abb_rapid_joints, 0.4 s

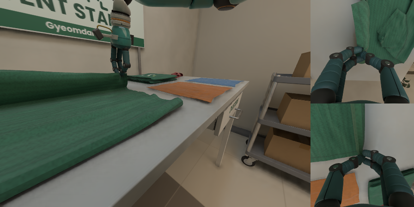R joints 119 69 -77 99 90 -81 49, 589 -180 874, 23 3 -97, 96 16 23, 0, tips 0 -5 141, 12 8 144, -12 8 145. L joints 123 86 -70 98 -73 103 -128, 510 311 975, 1 0 -100, -99 -16 -1, 0, tips 0 3 142, 12 -8 145, -12 -1 143. Torso joints 339. Base. Head -34 20. Camera 166 -53 901, 78 -53 -34, -56 -83 0
T_ROB_R: MoveAbsJ [119.0,68.6,-77.1,99.4,90.1,-81.4,49.1], vmax, fine, tool0;
T_ROB_R: g_MoveTo 0.0;
T_ROB_R: Set_thumb [0.0,-4.5,141.3];
T_ROB_R: Set_index [11.5,7.7,144.5];
T_ROB_R: Set_middle [-11.5,7.7,144.6];
T_ROB_L: MoveAbsJ [123.4,86.1,-69.8,98.2,-73.3,103.5,-127.7], vmax, fine, tool0;
T_ROB_L: g_MoveTo 0.0;
T_ROB_L: Set_thumb [0.0,2.8,141.8];
T_ROB_L: Set_index [11.5,-7.6,145.5];
T_ROB_L: Set_middle [-11.5,-0.7,142.6];
Set_torso [339.5];
Set_base [0.0,0.0,0.0];
Set_head [-34.3,20.0];

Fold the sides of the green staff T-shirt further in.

T_ROB_R: MoveAbsJ [117.5,73.6,-76.5,110.0,85.3,-78.1,55.5], vmax, fine, tool0;
T_ROB_R: Set_thumb [0.0,11.3,132.2];
T_ROB_R: Set_index [11.5,-6.5,137.1];
T_ROB_R: Set_middle [-11.5,-8.2,136.6];
T_ROB_L: MoveAbsJ [121.8,93.1,-67.2,112.7,-68.9,101.5,-120.0], vmax, fine, tool0;
T_ROB_L: Set_thumb [0.0,-14.0,131.5];
T_ROB_L: Set_index [11.5,10.2,137.1];
T_ROB_L: Set_middle [-11.5,8.9,137.3];
Set_head [-34.2,20.1];
